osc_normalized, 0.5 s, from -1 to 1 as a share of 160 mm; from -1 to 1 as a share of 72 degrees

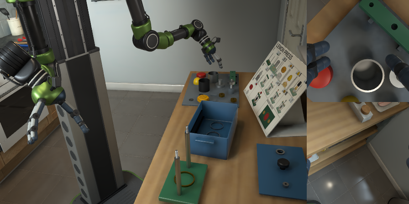R 455 -354 307, 67 -24 -71, 1 -95 32, 126, tips 0 -75 146, 12 74 147, -12 74 147. L 205 702 105, 14 38 -91, 94 -35 0, 74, tips 0 46 146, 12 -45 147, -12 -45 147. Base. Camera 1102 -579 707, -67 58 -47, 69 72 -9

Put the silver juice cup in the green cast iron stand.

[0.001, -0.005, -0.002, 0.000, 0.000, 0.000, -1.00, 0.000, 0.000, 0.000, 0.000, 0.000, 0.000, 0.000, 0.000, 0.000, 0.030, -0.196, -0.048, 0.001, 0.002, 0.052, -0.17, 0.000, 0.000, 0.000, 0.000, 0.000, 0.000, 0.000, 0.000, 0.000, 0.000, 0.000, 0.000]
